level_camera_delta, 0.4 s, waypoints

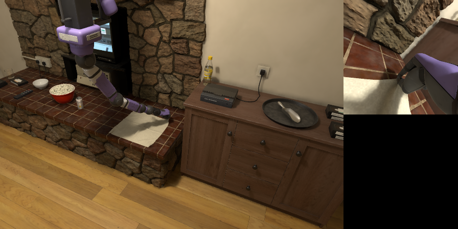R 0 1206 1715, 32 93 19, 81 -37 46, 0, tips 15 47 118, 17 58 121, 7 33 70, -8 29 64, -17 31 57. Base. Camera 1241, 2 56 83, 100 -3 0

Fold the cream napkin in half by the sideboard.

R508512500499500499500t506531479i509458474m500500499r500500499l501500501 B500500500
